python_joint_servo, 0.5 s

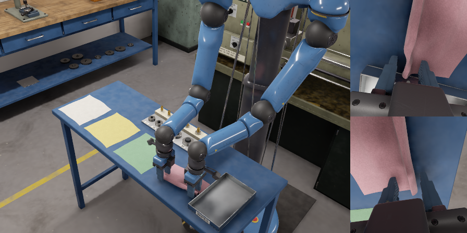R joints 3 9 86 0 -93 -83, 520 -240 22, -1 0 -100, 98 -18 0, 40. L joints -34 31 53 -1 -83 -66, 549 -82 23, 0 0 -100, -98 18 0, 40. Torso joints 795. Base. Camera 1489 252 1141, -73 -34 -59, -44 90 3
right.servo_j([0.057, 0.155, 1.497, -0.001, -1.630, -1.449])
right.gripper.move(0.040)
left.servo_j([-0.597, 0.546, 0.920, -0.018, -1.449, -1.156])
left.gripper.move(0.040)
torso.move(0.795)
base.move(0.000, 0.000, 0.000)

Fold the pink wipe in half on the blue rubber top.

right.servo_j([0.056, 0.158, 1.482, -0.001, -1.618, -1.448])
left.servo_j([-0.597, 0.555, 0.893, -0.018, -1.432, -1.157])
